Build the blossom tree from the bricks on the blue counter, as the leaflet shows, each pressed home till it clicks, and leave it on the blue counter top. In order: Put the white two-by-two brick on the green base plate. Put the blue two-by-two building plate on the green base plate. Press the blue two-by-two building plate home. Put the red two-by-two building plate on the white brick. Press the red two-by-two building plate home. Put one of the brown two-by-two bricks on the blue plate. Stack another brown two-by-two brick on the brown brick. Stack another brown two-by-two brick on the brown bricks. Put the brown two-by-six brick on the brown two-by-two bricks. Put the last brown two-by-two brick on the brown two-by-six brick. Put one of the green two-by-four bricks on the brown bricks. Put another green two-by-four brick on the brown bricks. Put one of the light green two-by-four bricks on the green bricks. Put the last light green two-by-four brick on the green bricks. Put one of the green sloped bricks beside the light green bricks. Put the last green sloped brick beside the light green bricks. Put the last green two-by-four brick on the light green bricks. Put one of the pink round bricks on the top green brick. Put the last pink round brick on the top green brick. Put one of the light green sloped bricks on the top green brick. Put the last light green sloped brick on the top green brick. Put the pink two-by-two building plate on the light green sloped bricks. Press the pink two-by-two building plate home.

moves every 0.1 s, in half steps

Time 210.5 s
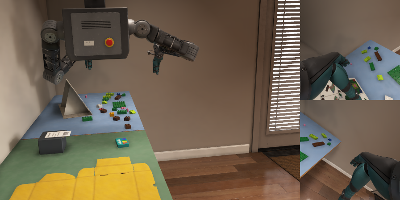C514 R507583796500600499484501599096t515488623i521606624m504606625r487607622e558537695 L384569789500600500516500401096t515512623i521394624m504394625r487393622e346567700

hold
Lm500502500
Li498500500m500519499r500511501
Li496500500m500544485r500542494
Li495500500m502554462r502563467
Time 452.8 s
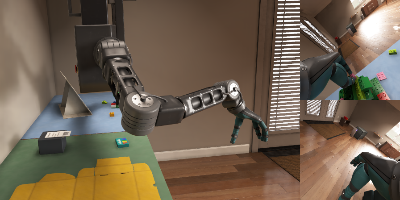C514 R590606508499600500596501527096t515488623i521606624m504606625r487607622e494560446 L440605781509599506401509491003t515466624i516441626m507455563r490457556e402572692

hold
hold
L499504498t502484495i503518493
L499508498t502483494i503519492m500500499
L496510498r500500499
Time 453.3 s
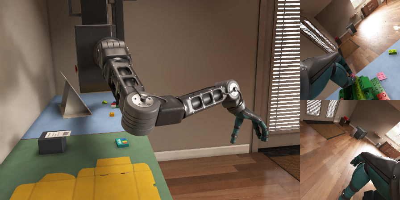C514 R590606508499600500596501527096t515488623i521606624m504606625r487607622e494560446 L440605781509599506401509491002t515465624i516441625m507455563r490457556e402572692

L496512498t502482494
L496512498
hold
L498510497
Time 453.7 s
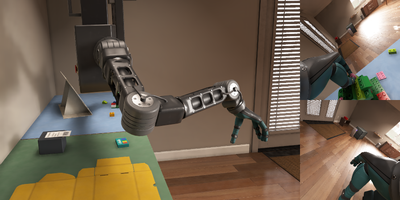C514 R590606508499600500596501527096t515488623i521606624m504606625r487607622e494560446 L440606781509599506401509491002t516465624i516441625m507455563r490457556e402572692

L498510497
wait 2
L499504498t501485495i503517494
L500500500t501486495i503516494
L500498500t501487496
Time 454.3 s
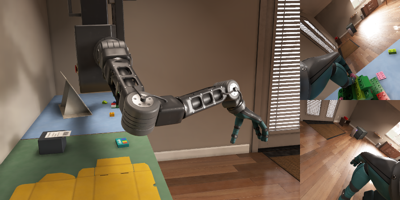C514 R590606508499600500596501527096t515488623i521606624m504606625r487607622e494560446 L440606781509599506401509491002t516465624i516441625m507455563r490457556e402572692

L500496500t500488496i502515495
L502494499
L504492500i502514495
hold
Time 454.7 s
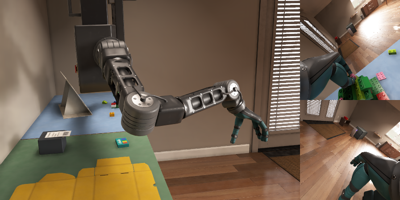C514 R590606508499600500596501527096t515488623i521606624m504606625r487607622e494560446 L440605780508599506401509491003t515466624i516441625m507455562r490457556e402572692

L501500502t501488496
hold
L498502501
L496500500
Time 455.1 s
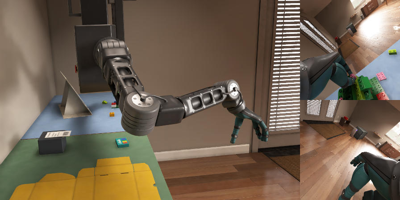C514 R590606508499600500596501527096t515488623i521606624m504606625r487607622e494560446 L440605781508599506401509491003t515466624i516442625m507455562r490457556e402572692

hold
hold
Li502512496
hold
L500500500
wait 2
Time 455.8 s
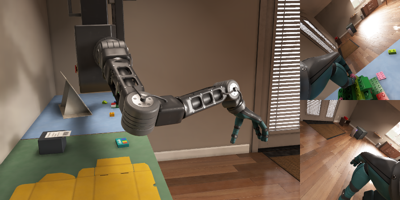C514 R590606508499600500596501527096t515488623i521606624m504606625r487607622e494560446 L440605781508599506401509491003t515466624i516441625m507455562r490457556e402572692

hold
L500504500t501482494i503518493
L499506498t502481493i504520492
L496508498t502480493
L496510498
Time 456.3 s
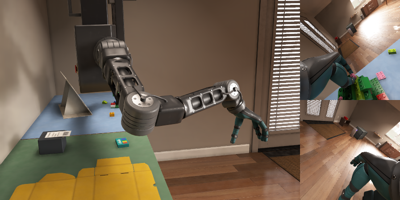C514 R590606508499600500596501527096t515488623i521606624m504606625r487607622e494560446 L440606781509599506401509491002t515465624i520441626m507455562r490457556e402572692

L496512498i500521491
L495512496
hold
hold
hold
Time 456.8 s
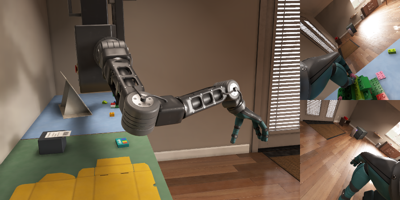C514 R590606508499600500596501527096t515488623i521606624m504606625r487607622e494560446 L440606780509599506401509491002t515465624i516441625m507455562r490457556e402573692

Lt501490497i502511496
L497508499t500501500i500501500
L497506499t500502500i500498500
L500504500t500505500i500497500
L500500500t500509500i500493499m500500502r500501502
L501496502t500510500i499492499m500503504r500502506
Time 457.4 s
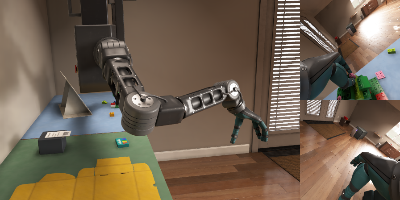C514 R590606508499600500596501527096t515488623i521606624m504606625r487607622e494560446 L439607780508599506401509491007t515468624i515437626m507455562r490457556e402572692

Li499495500m499500505r500503507
Lt500502500i500499500m499500506r500502506
Lm500500506r500500504
Lt500499501i500501500m500500505r500500503
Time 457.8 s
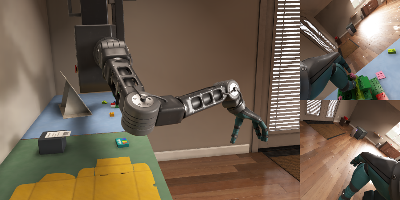C514 R590606508499600500596501527096t515488623i521606624m504606625r487607622e494560446 L439606780508599506401509491017t515476624i515431625m506457570r490460564e402572692

L500498500m500501503
Lm500500502
Lm500500502
hold
hold
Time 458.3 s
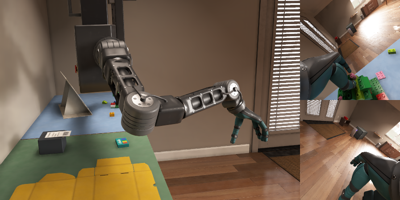C514 R590606508499600500596501527096t515488623i521606624m504606625r487607622e494560446 L439606780508599506401509491016t515475625i515431625m506457574r490460566e402572692

L502492499
L502480499t500506500i500495500
L500458500502504499500t500510500i500490500
L499442494500512500500
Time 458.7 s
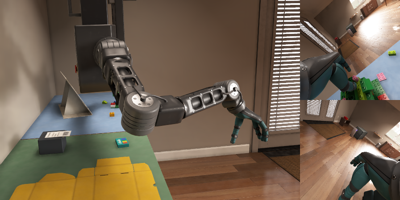C514 R590606508499600500596501527096t515488623i521606624m504606625r487607622e494560446 L440600780509599506401509493027t515482625i515424625m506457574r490460566e402571693

L497446460501536502500
L498468424500562504500
L497498403499578505500e460478492
L498516405498582504500e443456495
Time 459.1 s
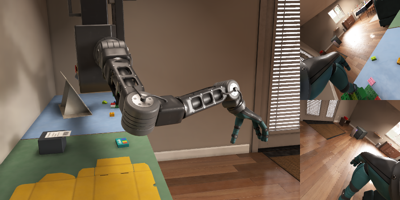C514 R590606508499600500596501527096t515488623i521606624m504606625r487607622e494560446 L440595766508600503406506534031t515485625i515421625m506457574r490460566e398568692

L503522412498584504500e442440500
L512526416498584504500e465452505
L527526421498582504500e490468511
L537526426499582503500e500466519
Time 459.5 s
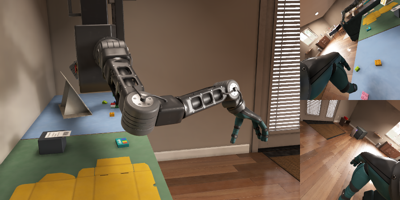C514 R590606508499600500596501527096t515488623i521606624m504606625r487607622e494560446 L443600749505600499439504579031t515485625i515421625m506457574r490460566e390559693

L546526433499582503500e509462527
L551526438500582504500e522466533
L562528444502582503500e536472536
L564532447502582503500e546470540
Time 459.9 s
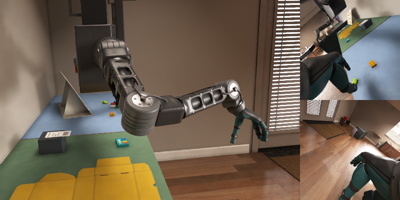C514 R590606508499600500596501527096t515488623i521606624m504606625r487607622e494560446 L454606737502600498493502600031t515485625i515421625m506457574r490460566e393553699

L563544453501582502500e551464542
L557558459503580501500e559458544
L543576467503576501500e566452544
L529582478503566501500e569446540
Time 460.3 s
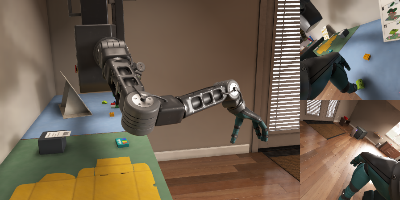C514 R590606508499600500596501527096t515488623i521606624m504606625r487607622e494560446 L464619729499600499546501589031t515485625i515421625m506457574r490460566e405544708

L513574490502546499500
L503554498502524499500e538474517
L499530498
L499512498
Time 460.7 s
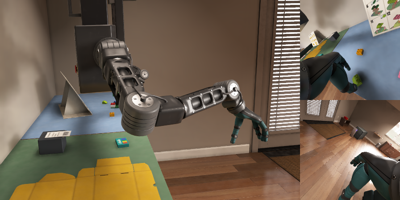C514 R590606508499600500596501527096t515488623i521606624m504606625r487607622e494561446 L465628728499600500559500581031t515485625i515421625m506457574r490460566e414538712

hold
hold
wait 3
L500502500
hold
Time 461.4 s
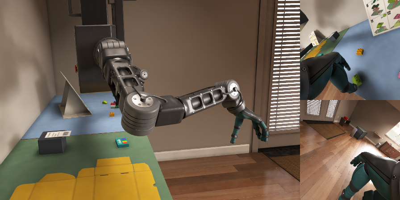C514 R590606508499600500596501527096t515488623i521606624m504606625r487607622e494561446 L465628728499600500559500581031t515485625i515421625m506457574r490460566e414538712

hold
hold
L502510499497502499500
L502520499
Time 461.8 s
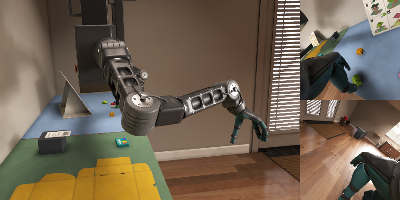C514 R590606508499600500596501527096t515488623i521606624m504606625r487607622e494561446 L465629728499600500559501580031t515485625i515421625m506457574r490460566e415538712

L501528502
L500532500t500493500i500505500
L499530498
L502522499t500494500i500505500
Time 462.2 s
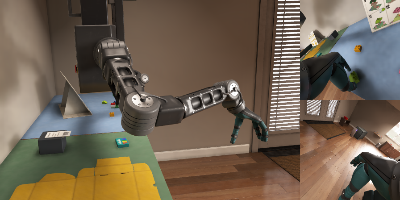C514 R590606508499600500596501527096t515488623i521606624m504606625r487607622e494561446 L465635728500600499560501580023t515479625i515425625m506457574r490460566e415544711

L500514500500500500500t500495500i500505500
L500510500t500495500i500505500
Lt500495500i500505500
Lt500495500i500505500
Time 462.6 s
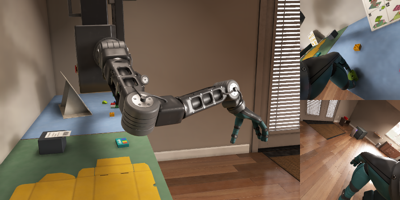C514 R590606508499600500596501527096t515488623i521606624m504606625r487607622e494561446 L465637728500600499560501580016t515474625i515430626m506457574r490460566e415546711

Lt500498500i500502500
Lt500493498i501507498m500500499r500500499
Lt501488497i502512497m500500497r500500497
Lt501485495i502514496
Lt501486496m500500497r500500497
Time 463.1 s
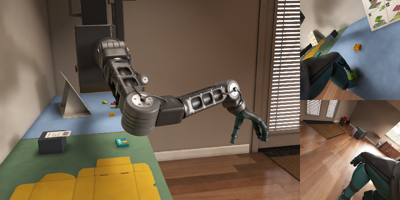C514 R590606508499600500596501527096t515488623i521606624m504606625r487607622e494561446 L465637728500600499560501580014t515473624i516431625m506457572r490460563e415546711

Lt501486496i501515496m500500497r500500497
Lm500500497
L500486500500496500500m500500497r500500497
L498464501500490500500
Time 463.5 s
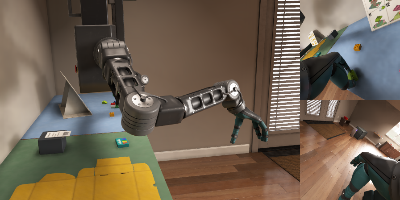C514 R590606508499600500596501527096t515488623i521606624m504606625r487607622e494561446 L465636728500600499559501581014t515473624i515431625m507457568r490460560e415545711

L498450504500482500500m500500497r500499497
L499456505498476501500e488466503
L499466503498470501500m500500497e467516487
L495470503497466499500m500499498r500499499e454542479
